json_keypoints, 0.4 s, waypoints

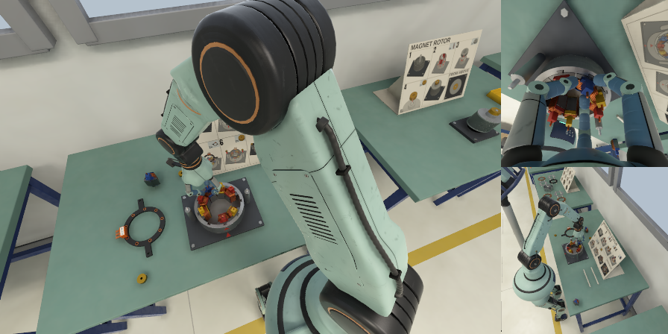R 394 217 84, -6 -9 -99, 36 -93 6, 30, tips 0 -20 145, 21 12 147, -21 12 146. Base. Camera 36 186 698, 53 -18 -83, -32 -95 0
{"arm": {"points": [401.4, 227.9, 202.9, 385.0, 240.6, 82.2, 402.7, 194.3, 85.1], "thumb": [0.0, -19.7, 145.4], "index": [21.3, 12.1, 146.5], "middle": [-20.9, 12.1, 146.2]}, "base": [0.0, 0.0, 0.000]}

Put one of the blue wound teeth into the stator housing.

{"arm": {"points": [398.7, 223.1, 249.1, 383.5, 236.7, 128.1, 400.5, 188.5, 131.4], "thumb": [0.0, -23.4, 147.0], "index": [19.7, 11.2, 146.8], "middle": [-19.6, 11.3, 146.5]}, "base": [0.1, 0.1, 0.000]}
